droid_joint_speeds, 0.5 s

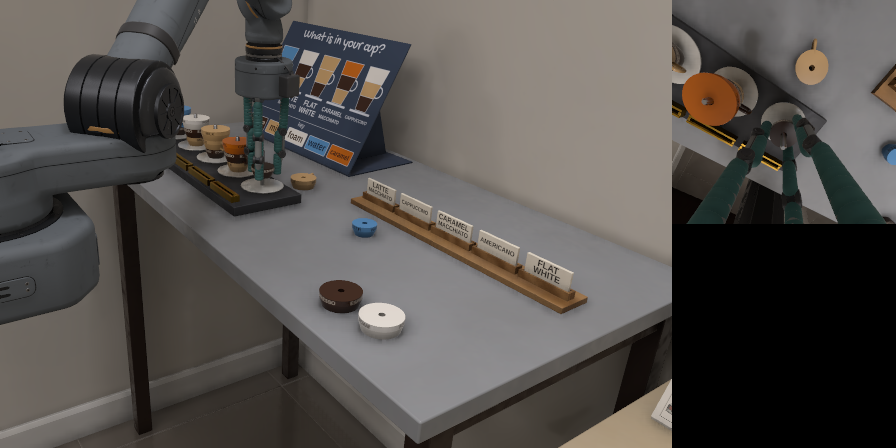R joints 2 -41 43 81 -18 66 125, 553 272 60, 0 1 -100, 97 -24 0, 39. Torso joints 738. Base. Camera -19 -727 444, 55 74 -39, 81 -58 5

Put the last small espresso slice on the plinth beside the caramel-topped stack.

[0.01, -0.01, 0.07, 0.02, 0.03, -0.10, 0.03, 0.57, 0.000, 0.000, 0.000, 0.000]
